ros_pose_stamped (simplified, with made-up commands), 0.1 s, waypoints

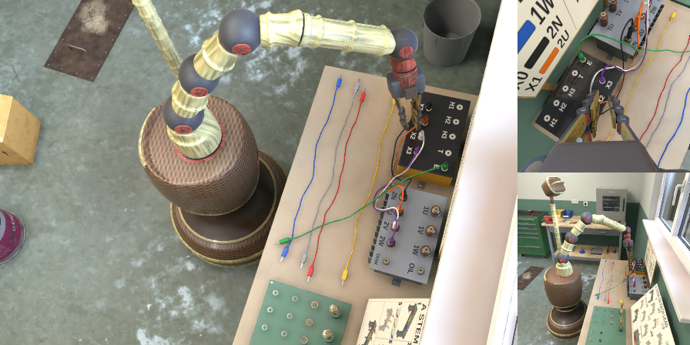R 711 -14 172, 14 -35 -93, -95 -31 -2, 19. Camera 609 -799 1788, -19 35 -92, 98 9 -17
pose: {position: {x: 0.7106, y: -0.0139, z: 0.1722}, orientation: {x: 0.793, y: -0.578, z: 0.161, w: 0.102}}
gripper: {position: 0.0191}

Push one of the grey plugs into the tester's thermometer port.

pose: {position: {x: 0.6293, y: 0.0557, z: 0.1331}, orientation: {x: 0.711, y: -0.701, z: -0.004, w: -0.062}}
